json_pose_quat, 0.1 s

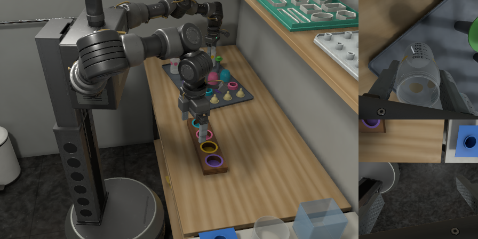R 420 -409 1178, 0 0 -100, 44 -90 0, 110. L 530 678 883, 0 0 -100, -45 -89 0, 56. Base. Camera 406 -1261 1855, -3 80 -61, 100 4 1
{"right": {"position": [0.420, -0.409, 1.178], "rotation": [0.001, -0.974, -0.229, -0.001], "gripper": 0.110}, "left": {"position": [0.530, 0.678, 0.883], "rotation": [0.002, 0.973, -0.230, -0.001], "gripper": 0.056}, "base": [0.000, 0.000, 0.000]}

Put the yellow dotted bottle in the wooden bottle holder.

{"left": {"position": [0.530, 0.678, 0.893], "gripper": 0.051}}
